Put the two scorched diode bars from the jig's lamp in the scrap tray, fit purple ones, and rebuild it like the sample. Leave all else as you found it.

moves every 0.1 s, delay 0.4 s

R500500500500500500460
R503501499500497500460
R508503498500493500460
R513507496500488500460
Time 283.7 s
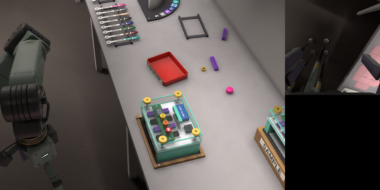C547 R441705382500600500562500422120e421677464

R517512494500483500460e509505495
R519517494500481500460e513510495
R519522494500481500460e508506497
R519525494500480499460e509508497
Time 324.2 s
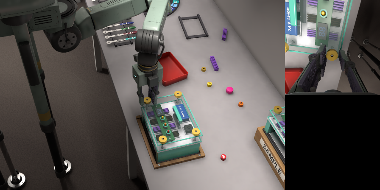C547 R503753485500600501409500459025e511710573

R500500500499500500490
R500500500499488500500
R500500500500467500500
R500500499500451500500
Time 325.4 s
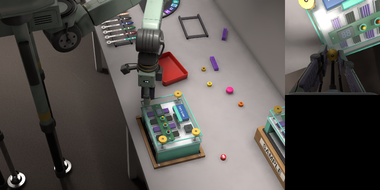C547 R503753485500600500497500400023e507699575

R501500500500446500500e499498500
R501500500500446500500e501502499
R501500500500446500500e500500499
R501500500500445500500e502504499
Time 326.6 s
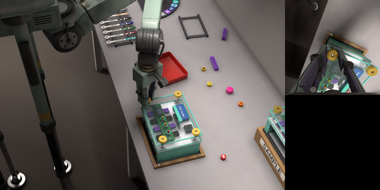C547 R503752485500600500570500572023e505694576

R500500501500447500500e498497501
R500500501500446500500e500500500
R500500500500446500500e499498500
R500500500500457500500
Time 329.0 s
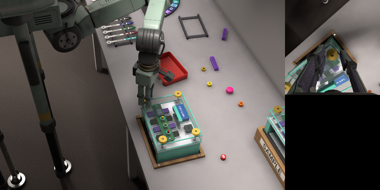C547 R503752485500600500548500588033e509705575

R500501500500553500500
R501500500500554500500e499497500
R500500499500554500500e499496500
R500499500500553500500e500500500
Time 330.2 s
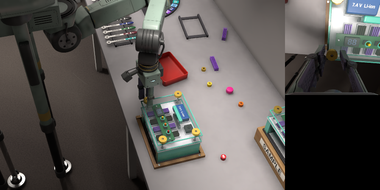C547 R503752485500600500525500403033e509706574

R500501500500554500500e500500500
R500500501500551500500
R500500500500532500500
hold
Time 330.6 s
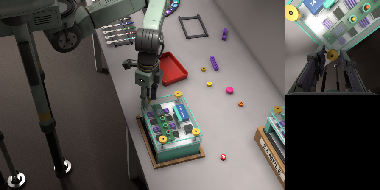C547 R503752485500600500448500414033e510706574

hold
R499500500500500500484
hold
R500500500
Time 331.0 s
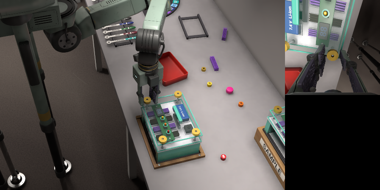C547 R503752485500600500410500457033e510709574

hold
hold
hold
hold
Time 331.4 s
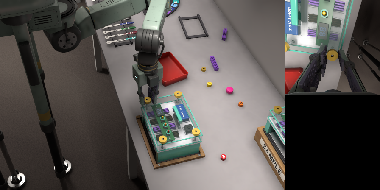C547 R503752485500600500409500458024e510709574

R500500500500500500490
R500500500500496500500
R501499500500478500500
R501499500500458500500
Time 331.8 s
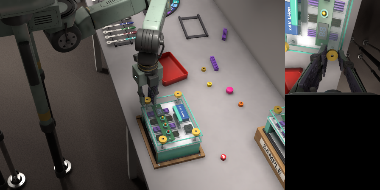C547 R503752485500600500409500458023e510709574

R501499500500448500500
R501499500500445500500
R501499500500445500500
R501499500500446500500
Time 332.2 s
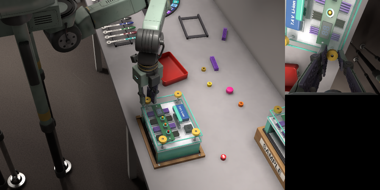C547 R503752485500600500420500439023e510707574

R501499500500446500500
R501499500500446500500e496491501
R501499500500446500500e499497499
R501499500500446500500e501502499
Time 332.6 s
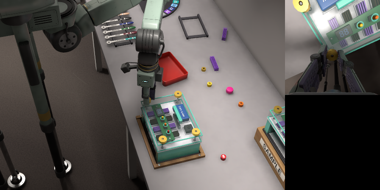C547 R503752485500600500488500401023e507699575

R500499500500445500500e500499499
R500499500500447500500e501502498
R500499499500446500500e500499499
R501499499500446500500e501501499
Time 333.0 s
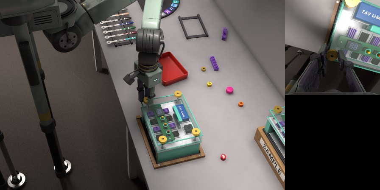C547 R503752485500600500563500423023e505694576

R501499500500447500500e500500500
R501499500500446500500e500501500
R501500499500445500500e497493501
R501500499500445500500e500499500
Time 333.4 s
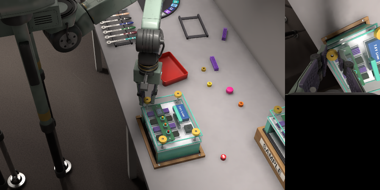C547 R503752485500600500600500491023e505694575

R501500499500446499500e499498501
R501500499500446499500e501502501
R501499500500446499500e499498501
R501499499500447499500e501502500
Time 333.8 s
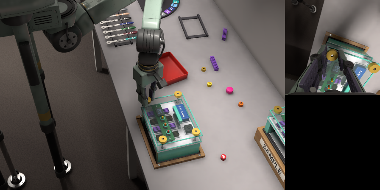C547 R503752485499600501575500566023e505694575

R501499499500445499500e499497500
R501500499500445499500e501501499
R501500499500446499500e499496500
R501499499500450500500
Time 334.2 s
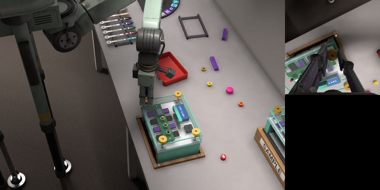C547 R503752485499600500506500600023e505694576

R501500499500469500500
R501500500500488499500
hold
R501500500500500500500
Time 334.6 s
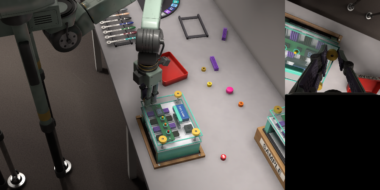C547 R503752485500600500433500574023e505694576

R501500500500500500510
hold
hold
hold
R500500500500504500500
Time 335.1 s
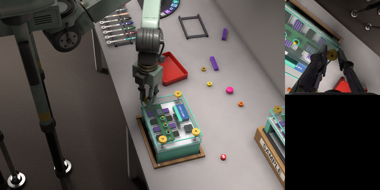C547 R503752485500600500420500560023e503690576

R500500500500523500500
R500500500500542500500e509521499
R500500500500552500500
R500500500500554500500
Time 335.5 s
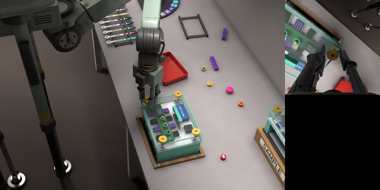C547 R503752485500600500420500560033e503690576

R500500500500554500500
R500500500500554500500e508523496
R500500500500554500500e506518497
R501500500500554500500e501503499
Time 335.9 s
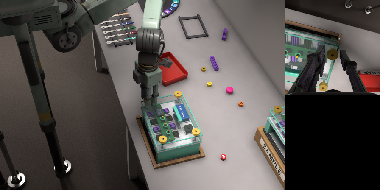C547 R503752485500600500460500592033e506697575

R500500500500554500500
R500500500500554500500e499497500
R500501499500553500500
R500500500500553500500e500499500
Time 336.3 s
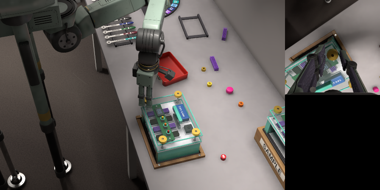C547 R503752485500600500538500592033e509706574

R500500500500553500500e499497501
R500500500500553500500e500500500
R500500499500554500500e500498500
R500500499500555500500
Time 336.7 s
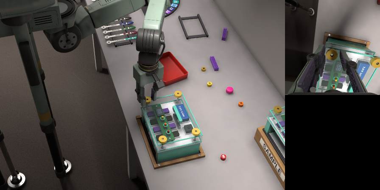C547 R503752485500600500593500537033e509706574

R499500500500553500500e499497501
R499500500500554500500
R500499500500554500500e499498501
R500500500500553501500e499498501
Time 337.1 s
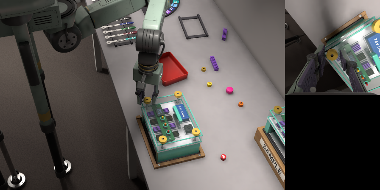C547 R503752485500600500591500459033e509705574

R500500500500553500500
R500500500500555500500e501502500
R500501500500554500500e500499500
R500500500500554500500e499497501
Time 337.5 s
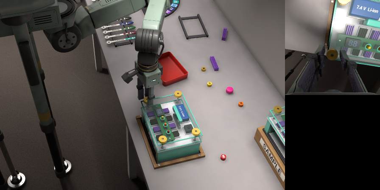C547 R503752485500600500534500406033e509705574

R499500500500553500500e499498501
R500500501500551500500
R499500500500532500500
hold
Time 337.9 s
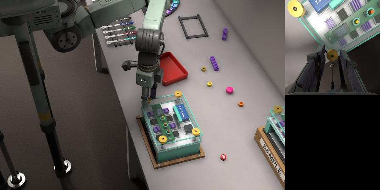C547 R503752485500600500457500410033e510706574

hold
R500500500500500500484
hold
hold
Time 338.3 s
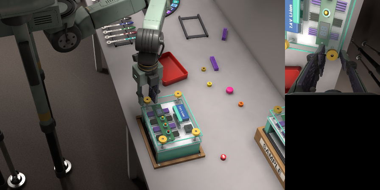C547 R502752485500600500410500456033e510708574

hold
hold
hold
R500499500
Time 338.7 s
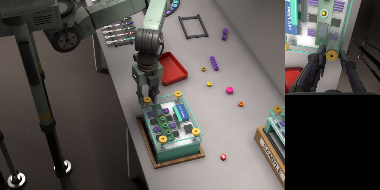C547 R502752485500600500410500457028e510708574

R500499500500500500490
R500499500500496500500
R500499500500477500500
R500499500500458500500
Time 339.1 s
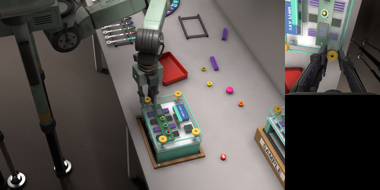C547 R503752485500600500410500457023e510708574

R500499500500448500500
R500499500500447500500
R500499500500445500500
R500499500500446500500
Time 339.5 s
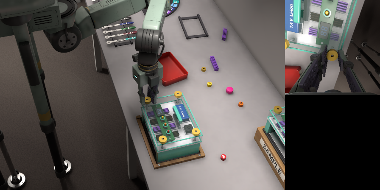C547 R503752485500600500416500446023e510706574

R500499500500446500500e496489500
R500499500500446500500e497493500
R500499500500446500500e499497499
R500499500500445500500e499498500
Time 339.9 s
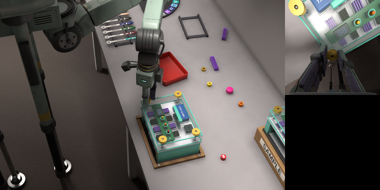C547 R503752485500600500479500402023e507698575

R500499500500445500500e501502500
R500499500500447500500e500499499
R500499500500446500500e500500500
R500499500500445500500e499498500
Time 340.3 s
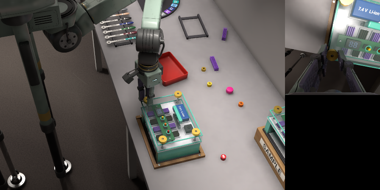C547 R503752485500600500547500411023e505694575

R500499500500445500500e500500500
R500499500500445500500e500500500
R500499500500447500500e501502500
R500499500500447500500e500500500
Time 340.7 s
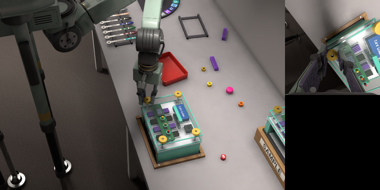C547 R503752485500600500598500481023e505694576

R500499500500447500500e500500500
R500499500500446500500e500500500
R500499500500445500500e501502500
R500499500500446500500e500500500
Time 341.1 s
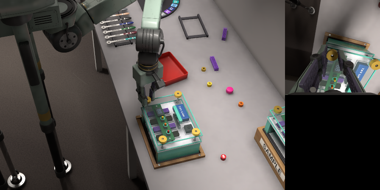C547 R503752485500600500581500558023e505694576

R500499500500446500500e500500500
R500499500500446500500e499498500
R500499500500447500500e497493500
R500499500500450500500e500500500
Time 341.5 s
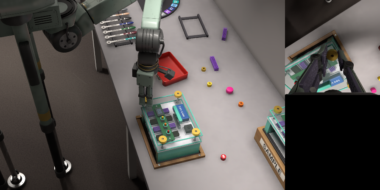C547 R503752485500600500516500599023e505694576

R500499500500468500500
hold
hold
hold
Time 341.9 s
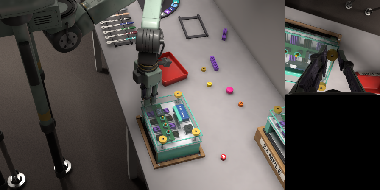C547 R503752485500600500439500580023e505693576

hold
hold
hold
hold
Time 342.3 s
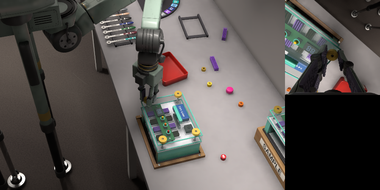C547 R503752485500600500420500560023e505694576

R500498500500500500510
hold
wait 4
R500501500500512500500
R500501500500533500500e507517499
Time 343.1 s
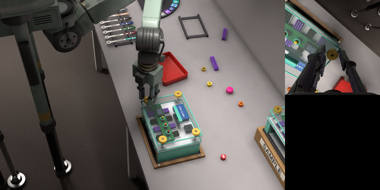C547 R503751485500600500420500560033e505693575

R500500500500548500500
R500500500500554500500
R500500500500554500500e508522497
R500500500500555500500e505515498
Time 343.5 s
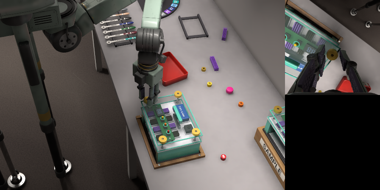C547 R503752485500600500428500570033e505694575

R501500500500554500500e501503500
R501500500500553500500
R500500500500555500500e499497502
R500500500500554500500
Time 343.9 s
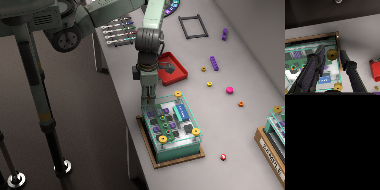C547 R502752485500600500499500600033e509704574

R500500500500553500500e499497500
R500500499500553500500e500499501
R500500500500554500500e500500501
R500500500500553500500e500500500
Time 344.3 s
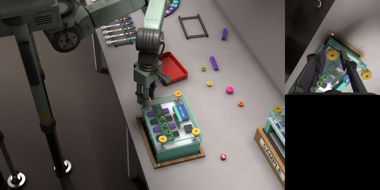C547 R503752485500600500572500570033e509705574

R500500499500554500500e502505499
R500500499500555500500e500498500
R500500500500555500500
R500500500500554500500e499498501
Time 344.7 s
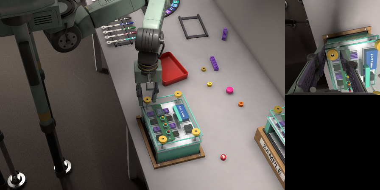C547 R503752485500600500600500498033e509705574

R500500499500554501500e500500500
R500500500500553500500e500500499
R499500500500553500500e500499499
R499500500500555500500e501503500
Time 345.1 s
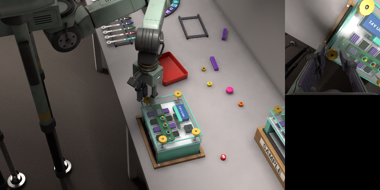C547 R503752485500600500568500426033e509705574

R500500500500554500500e499497501
R500500500500554500500
R500500500500554500500e499498500
R500500500500554500500e499498501
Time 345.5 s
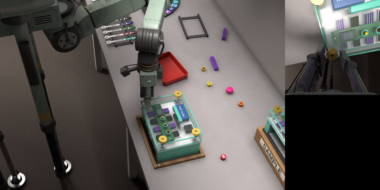C547 R503752485500600500495500400033e509705574

R500500501500541500500
R500500500500521500500
hold
hold
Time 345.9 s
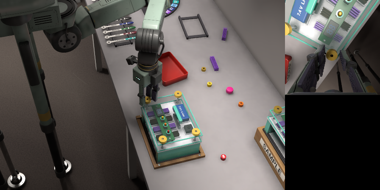C547 R503752485500600500424500435033e509705574

R500500500500499500484
hold
R500500500500500500500
hold
